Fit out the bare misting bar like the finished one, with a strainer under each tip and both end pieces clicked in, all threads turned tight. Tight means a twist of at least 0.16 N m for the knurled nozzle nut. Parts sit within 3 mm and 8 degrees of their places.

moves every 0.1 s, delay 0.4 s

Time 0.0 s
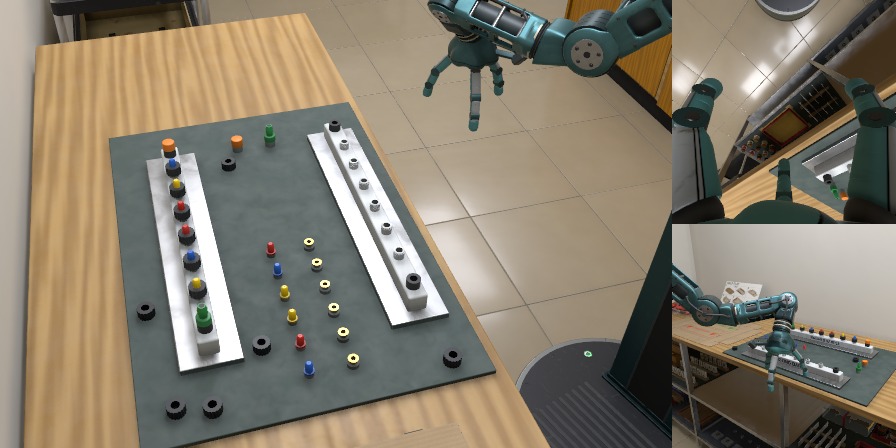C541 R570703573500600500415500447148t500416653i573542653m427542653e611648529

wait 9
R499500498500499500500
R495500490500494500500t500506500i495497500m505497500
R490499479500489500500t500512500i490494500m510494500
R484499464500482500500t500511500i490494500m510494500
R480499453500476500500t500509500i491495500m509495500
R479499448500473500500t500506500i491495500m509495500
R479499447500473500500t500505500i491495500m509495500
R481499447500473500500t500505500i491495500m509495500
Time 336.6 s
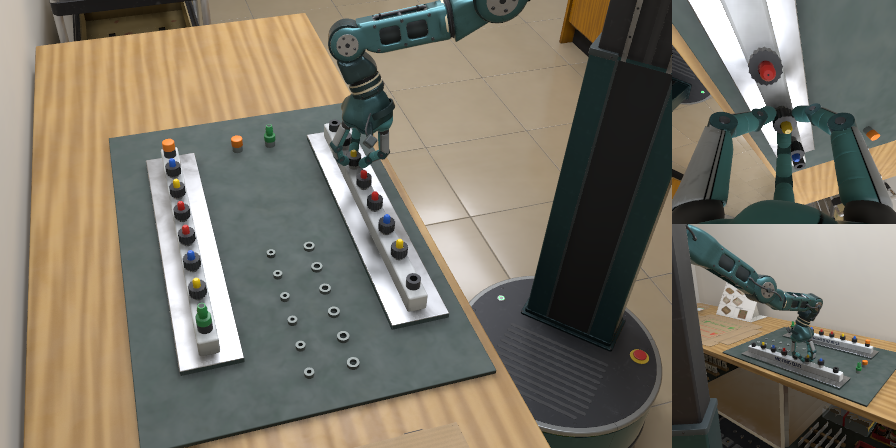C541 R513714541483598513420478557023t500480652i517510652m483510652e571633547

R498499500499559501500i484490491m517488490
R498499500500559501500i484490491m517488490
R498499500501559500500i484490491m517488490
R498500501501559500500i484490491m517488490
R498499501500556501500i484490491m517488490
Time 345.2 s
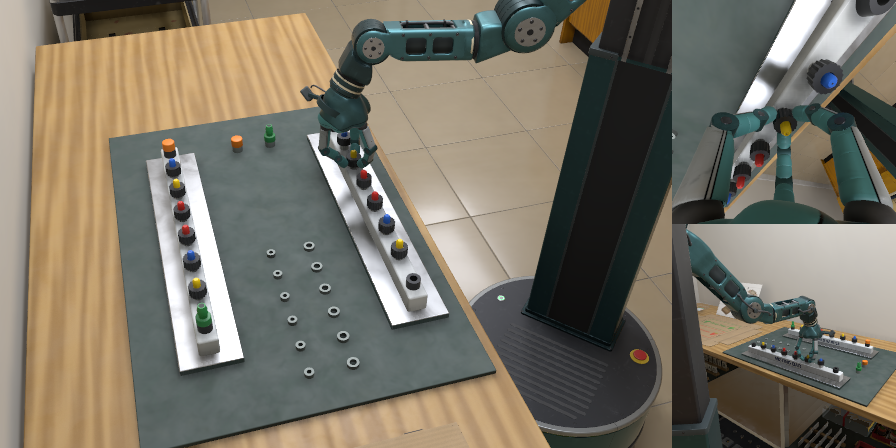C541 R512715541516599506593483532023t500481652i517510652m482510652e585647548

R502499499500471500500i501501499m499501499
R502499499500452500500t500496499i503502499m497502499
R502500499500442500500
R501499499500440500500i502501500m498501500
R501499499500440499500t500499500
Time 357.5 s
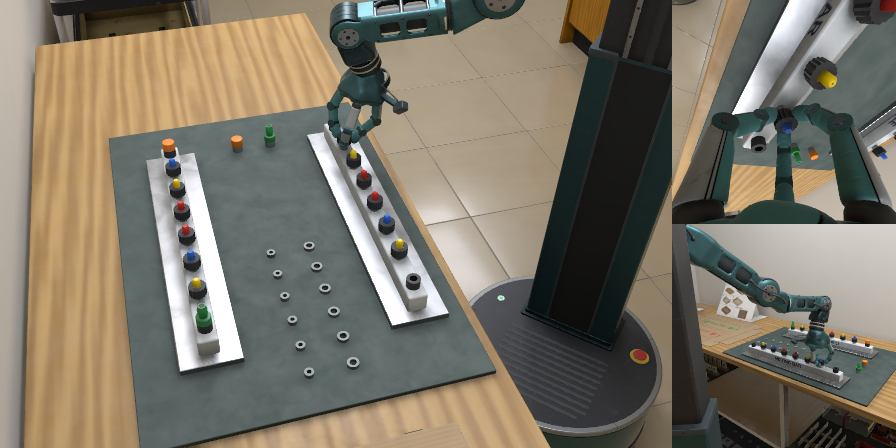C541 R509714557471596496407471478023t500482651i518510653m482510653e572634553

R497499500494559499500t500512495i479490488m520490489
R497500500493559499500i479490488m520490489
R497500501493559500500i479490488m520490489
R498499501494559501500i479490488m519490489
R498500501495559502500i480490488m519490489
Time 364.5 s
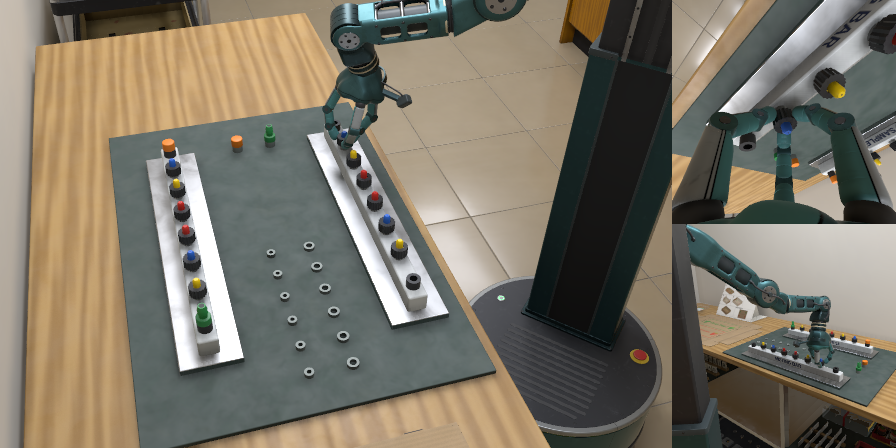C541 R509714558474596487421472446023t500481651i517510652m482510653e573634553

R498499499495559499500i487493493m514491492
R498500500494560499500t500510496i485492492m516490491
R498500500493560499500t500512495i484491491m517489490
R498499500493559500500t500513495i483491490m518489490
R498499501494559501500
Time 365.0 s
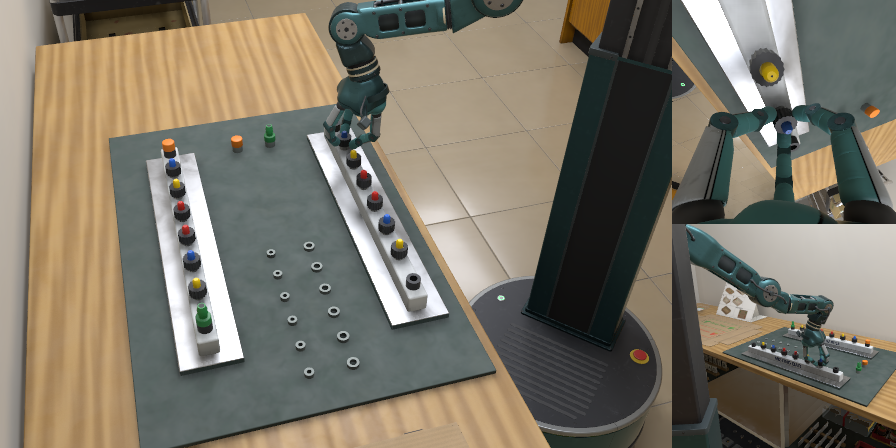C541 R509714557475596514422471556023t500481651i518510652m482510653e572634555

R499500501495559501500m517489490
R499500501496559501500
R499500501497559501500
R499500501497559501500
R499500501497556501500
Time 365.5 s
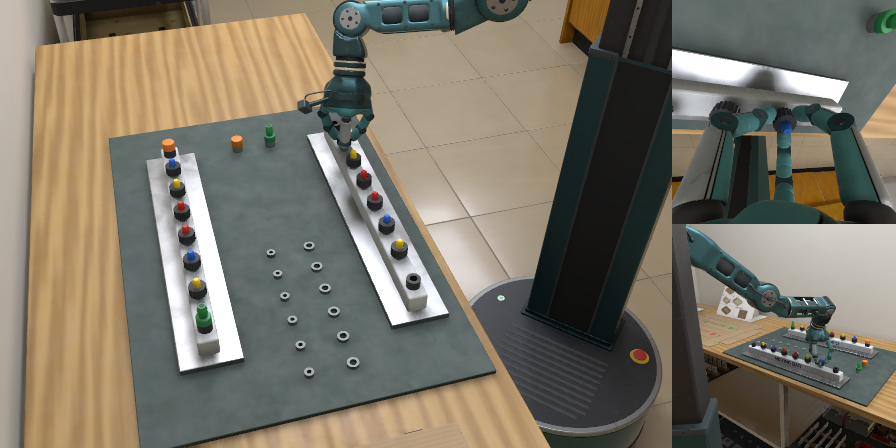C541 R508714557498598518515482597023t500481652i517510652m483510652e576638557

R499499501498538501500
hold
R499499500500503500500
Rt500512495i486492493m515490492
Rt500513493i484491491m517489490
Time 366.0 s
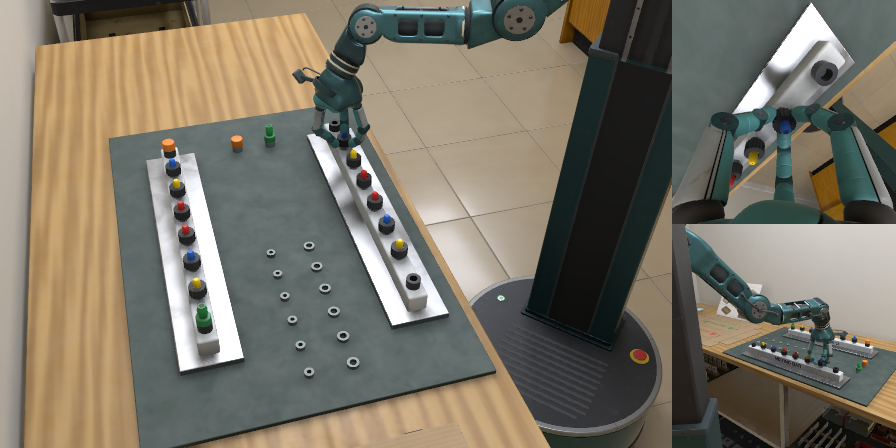C541 R508715557510599507589487543023t500481652i517510652m483510652e583646555

Rt500511495i486492493m515490492
R500499500501501500500t500505498i494497497m506496497
R500499500500502500500t500499500i501500500m499500500
R500499499500499500500t500499500
R500499499500493500500t500498500i501501500m499501500
R501499499502475499500t500498500i501501500m499501500
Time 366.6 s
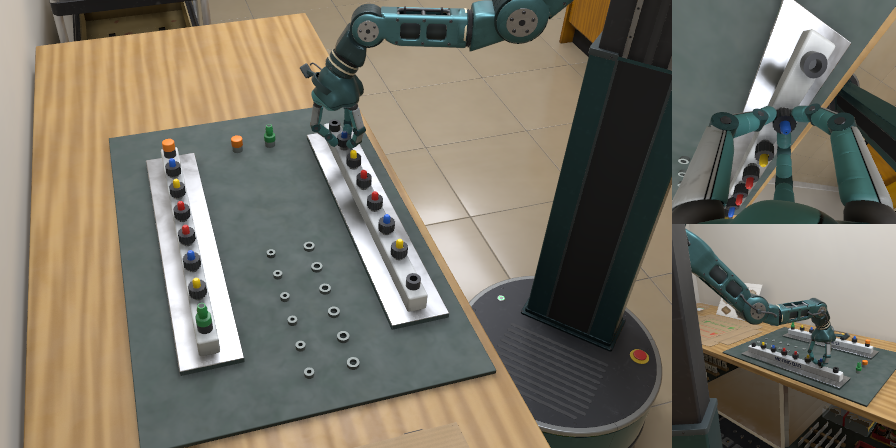C541 R508715557511599503597488521023t500481652i517510652m483510652e584646554

R502499499503456499500t500496500i503502500m497502500
R501500498503445500500
R501500499503441500500i501501500
R502499500503439499500t500499500i501500500
R502499500504439499500
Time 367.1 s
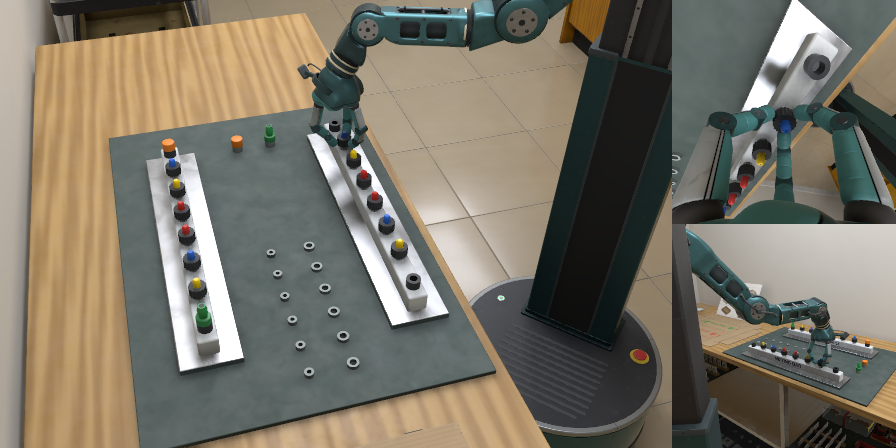C541 R508714557511599507593488535028t500478652i519511652m480511653e583646555

R501499499505440500500
R501500499506440500500
R502500500507440501500i501500500
R502499501507440502500
R502500501506440502500
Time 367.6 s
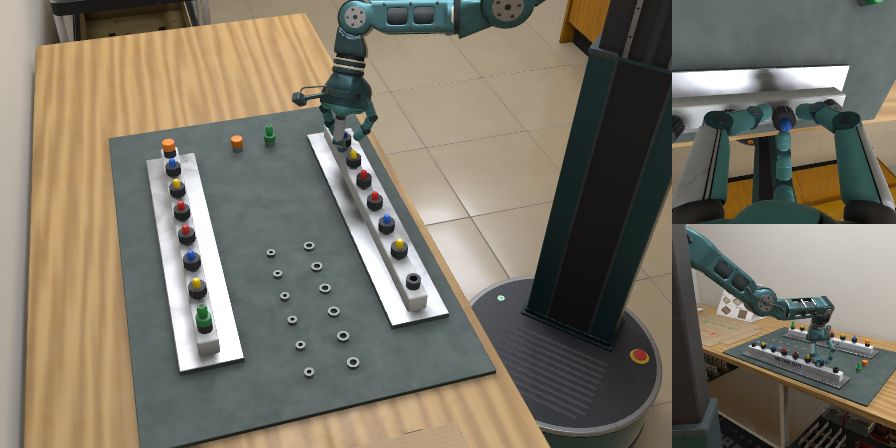C541 R508714557499598518525483595034t500475652i522512652m478513653e577639557

R502500501504440500500
R501500502504440499500
R499499502504440500500
R499499501503440500500
R500500501504440499500
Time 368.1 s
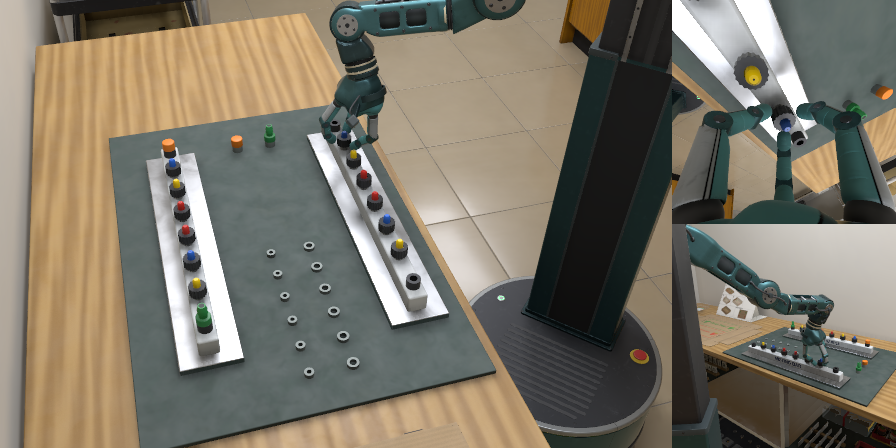C541 R509714557476596516428471563035t500475652i522513652m478513653e573635555

R499500501505440498500
R499500500506440497500
R498499500507440498500
R498500500508440499500
R498501499507440499500
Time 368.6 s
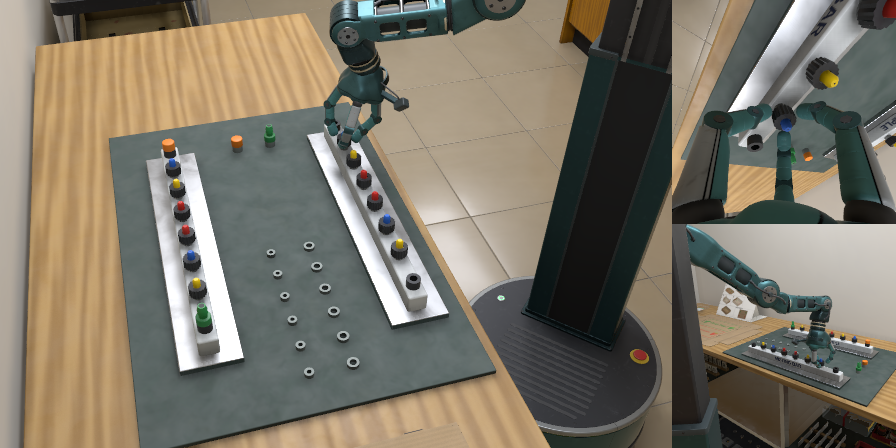C541 R509714558473596488417471452035t500474652i522513652m478513653e573635553

R499500499505440500500
R499500499504440500500
R500501500504440500500
R499501499503441500500
R500502499503442500500
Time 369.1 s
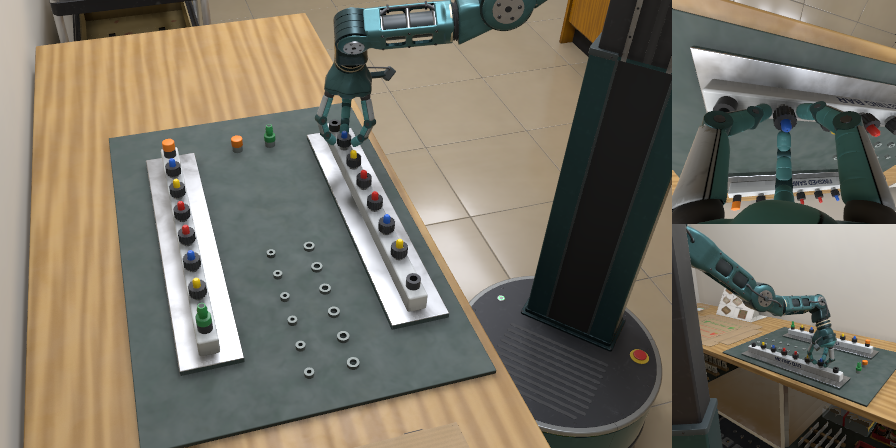C541 R508714558496598482507482402035t500474652i522513652m478513653e576639551

R499501500503458501500
R500501501501480501500
hold
hold
R501500500500501500500m501499500
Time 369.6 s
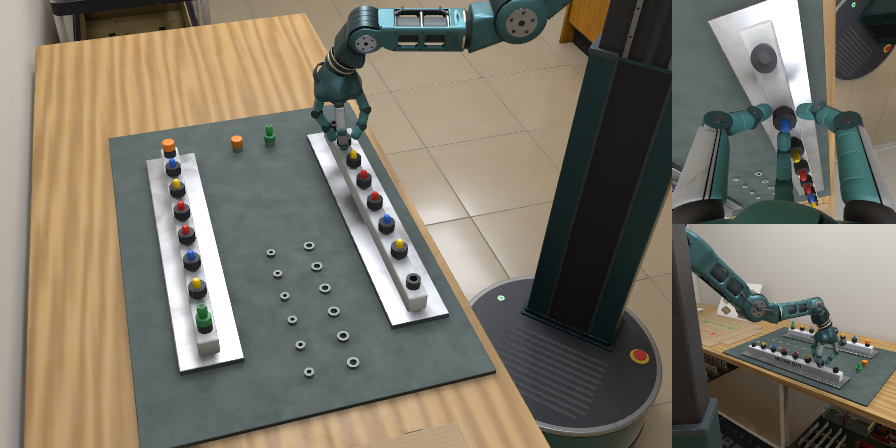C541 R508714557510599491586487451035t500474652i522513652m478513653e583645552

R501500500500502500500t500505500i496498500m505497500
R500500499500503500500
R500500499500504500500t500505500i496498500m505497500
R500499500500504500500t500505500i496497500m505497500
R500499501500506500500t500501500i499500500m502499499
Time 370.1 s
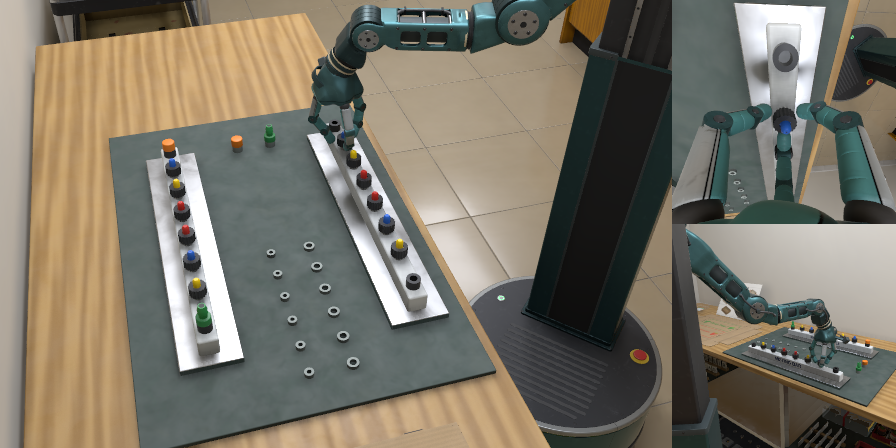C541 R508714558511599496597488477035t500474652i522513652m478513653e584646553

R500500501499511500500t500506498i493496497m508495496
R501500501498528500500t500511495i487492493m515491492
R502500501497546500500t500514493i482490490m519489489
R502500501497556500500t500514493
R502500501497559500500i484491491
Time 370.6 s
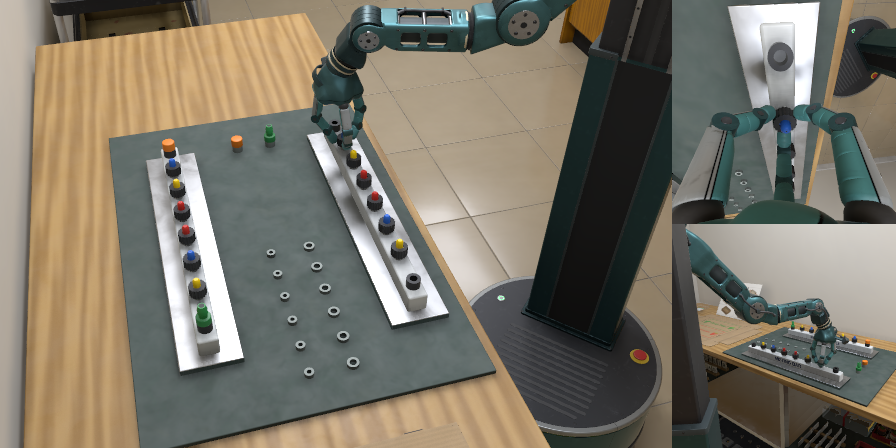C541 R508714557511599495594488469025t500480653i519511653m482510654e584646553

R502500501497560499500
R502500500496560499500
R503500500494559500500
R503500500493559501500t500511495i486492493m516490491
R503500499493559502500t500509496i489494495m513492493
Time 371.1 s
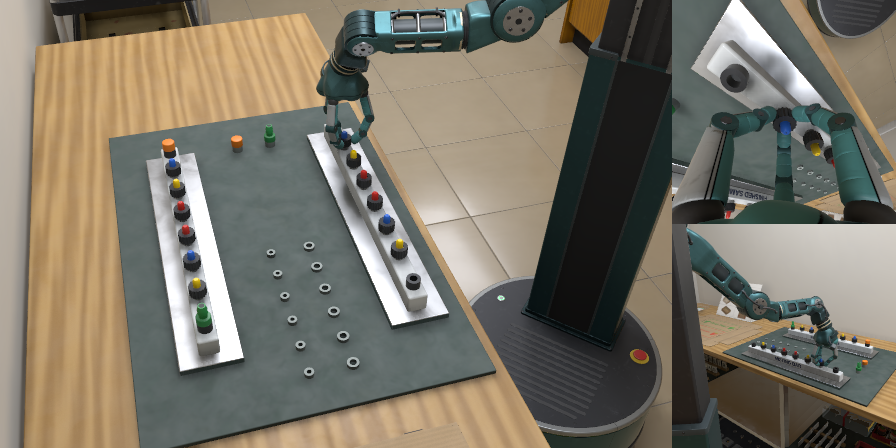C541 R508715558503599485553486417023t500481652i517510652m483510653e580643551

R503499499493559503500
R502499498494559502500
R501500498495560501500t500508497
R500500497496559501500t500509496i486492493m516490491
R500500497497559501500t500510496i485492492m517490490
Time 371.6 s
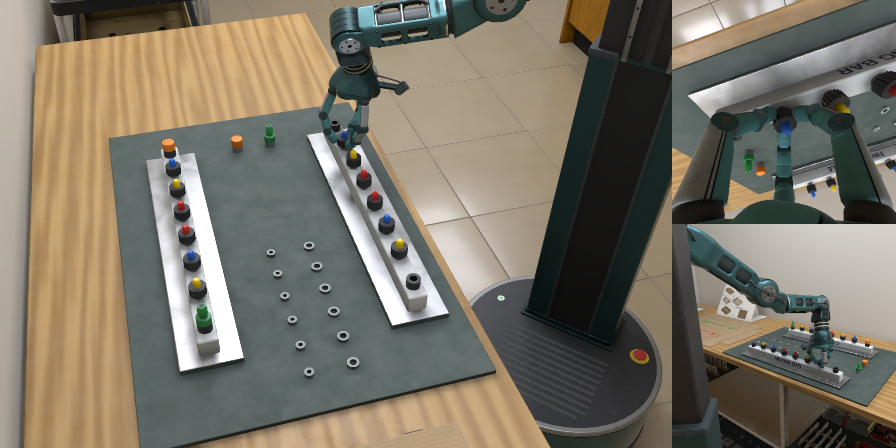C541 R509715558481597483442475422023t500481652i518510652m483510653e573635552

R499500498496559500500i485492492
R499499498496559500500t500511496i484492492m518490490
R498499498495560500500t500512495i482491490m519489489
R498500499494560499500t500511495i484492491m517490490
R498499500493559499500t500512495i482491490m519489489
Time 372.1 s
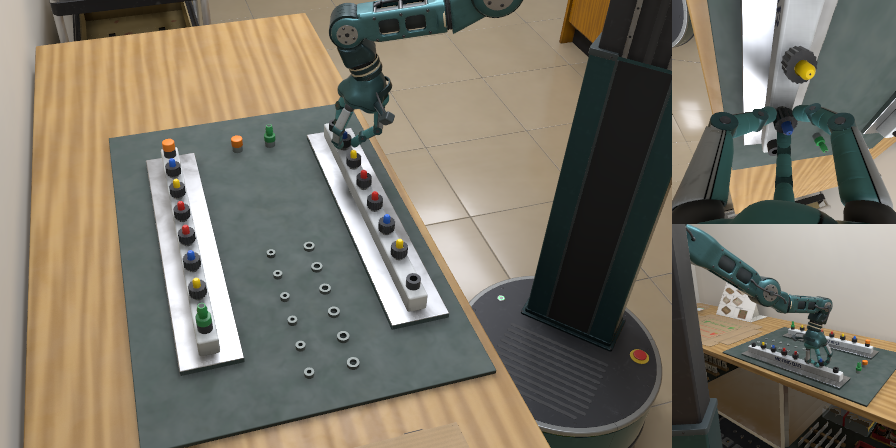C541 R509715557471595505406470517023t500481651i518510653m483510653e572634554

R498499500492559500500i482491490
R498500501494559501500i482491490
R498499501496559501500i482491490
R499499501497559501500
R499500501497559501500
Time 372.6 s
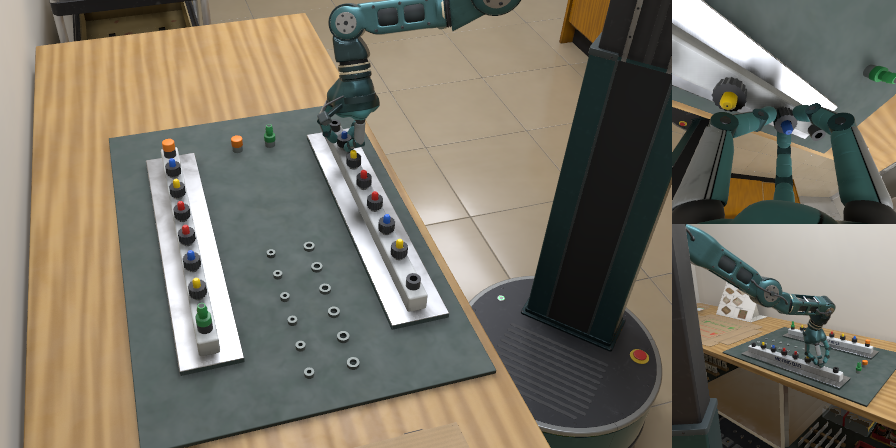C541 R509715557487597520463476590023t500481652i518510653m483510653e573634556

R499500501497559501500
R499500502497556501500
R499499501498538501500
R500499500500516501500
hold
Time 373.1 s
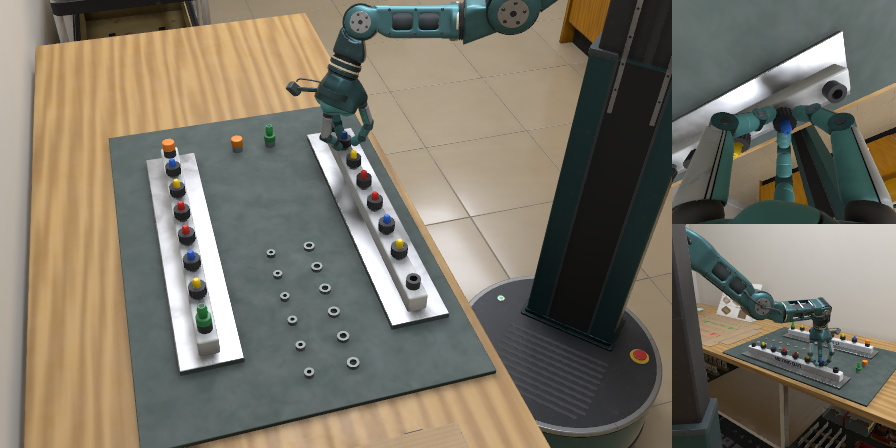C541 R508715557506599514563485576023t500481652i518510652m483510652e581643556

Rt500512495i485492492m516490491
Rt500507497i490495495m511494495
R500499500500501500500t500503499i496498498m505497498
R500500500500502500500t500499500i499500500m499500500
R500500500500499500500i501500500
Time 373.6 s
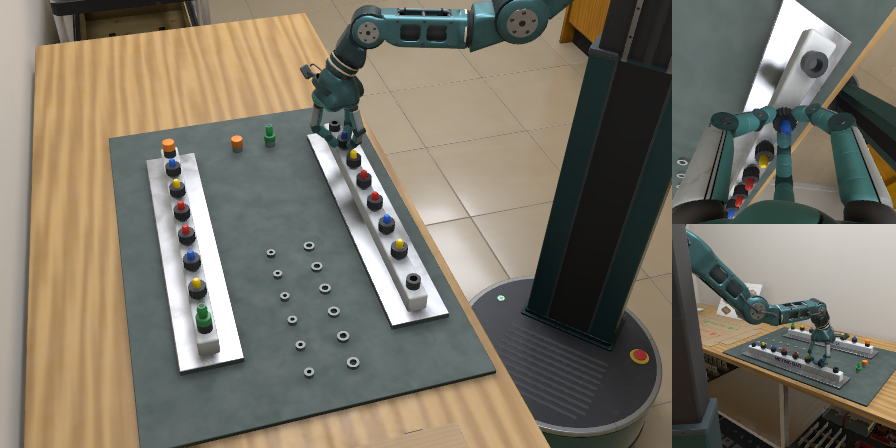C541 R508715557511599504597488521022t500481652i517510652m483510652e584646554

R500499500500493500500t500498500i501501500m499501500
R501499500501476499500t500498500i502501500m499501500
R501499499503458499500t500496499i503502499m497502499
R501499498503448500500i502501499
R502500499502445500500t500498500i501501500
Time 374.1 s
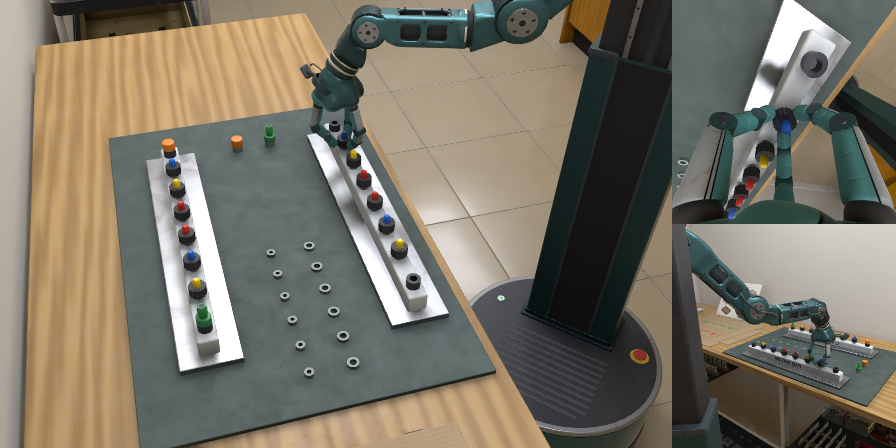C541 R508715557511599504597488522027t500479653i519511653m481511653e584646554

R502500500503444500500m498501500
R501499500503444500500i501501501
R501499499504445500500
R501499499506445500500t500499500
R502500499507445500500
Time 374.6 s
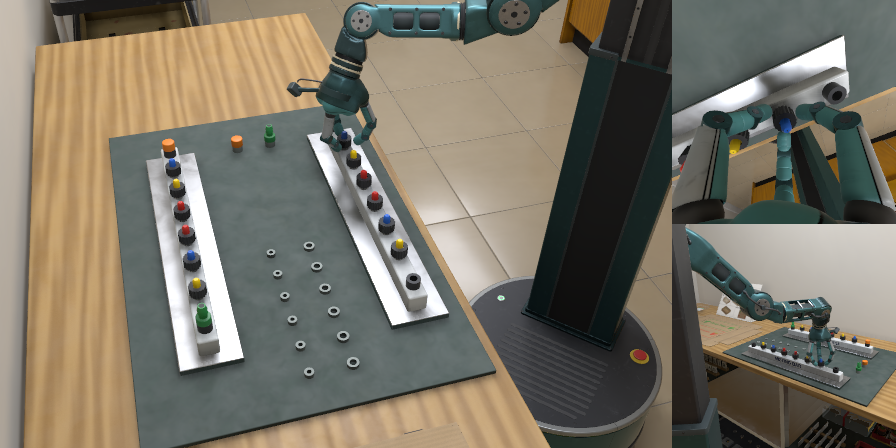C541 R508714557503599516550485585034t500475652i522512652m478512652e581643556

R502500500507445501500
R502500501506445501500
R502500501505445501500
R501499502504444501500
R501500502503445500500
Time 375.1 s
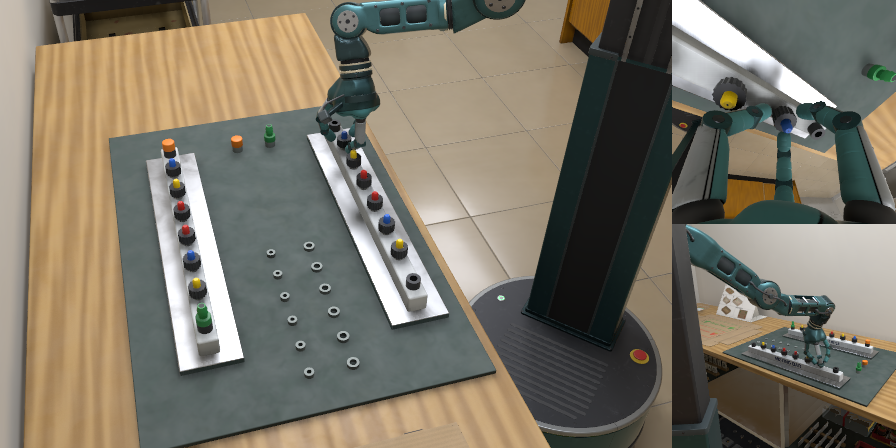C541 R509714557484597519455475586035t500474652i522513653m477513652e574636556

R500500502503445499500
R499500501503445499500
R499500501504445499500
R499500501504445499500
R499500501505445498500
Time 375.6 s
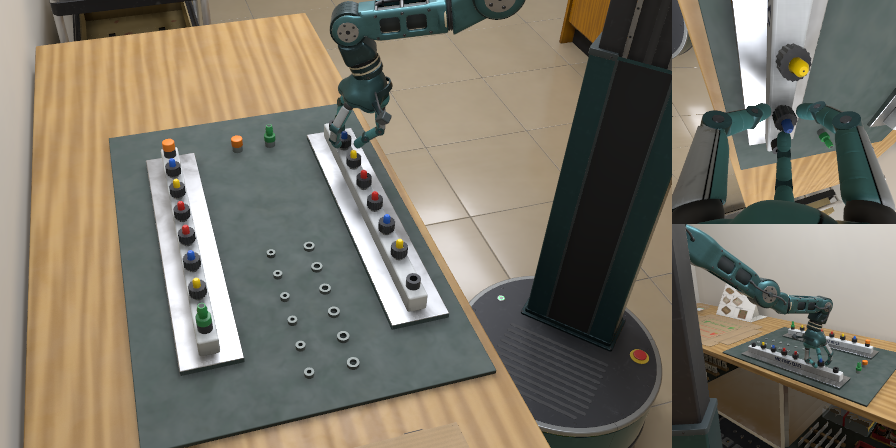C541 R509714558470595501405470505036t500474652i522513653m477513652e573635554

R498500500506445498500
R498501499507445498500
R499502499507447499500
R500501500505463500500
R500500500502485500500
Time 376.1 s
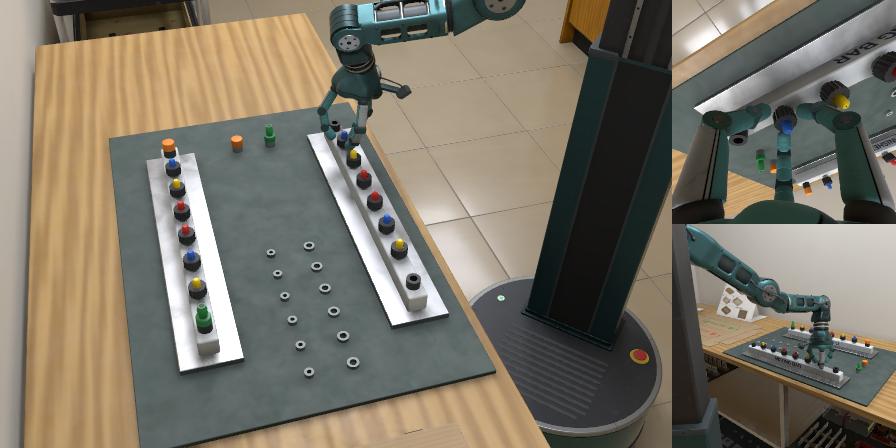C541 R509714558482597482446475419036t500474652i522513653m477513652e572634553

R500500500
hold
Rt500501500i498499500m501500500
R500500500500501500500t500505500i495497500m504498500
R500500500500502500500
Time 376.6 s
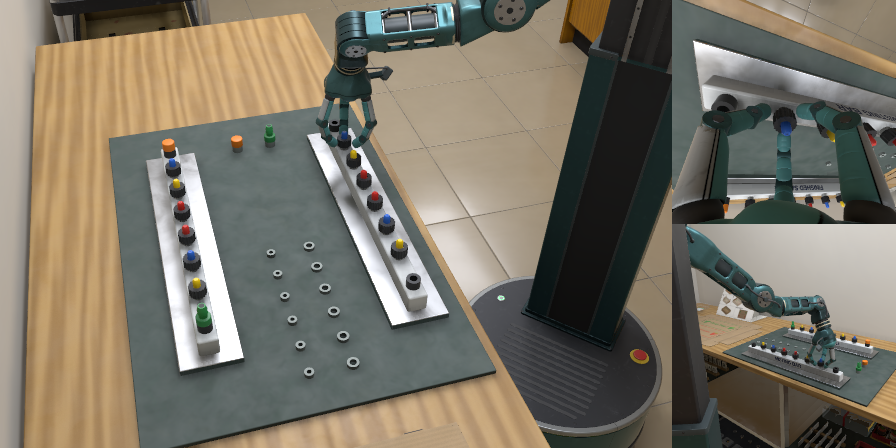C541 R508715558495598483505483402036t500474652i522513653m477513652e576639551

R500500500500503500500t500505500i495497500m504498500
R500500500500504500500t500505500i499500499m504498500
R500500500499506500500t500505500i500500499m499500500
R500500500499509500500t500502499i495497498m504498498
R501500499496526501500t500507496i486492494m511494494
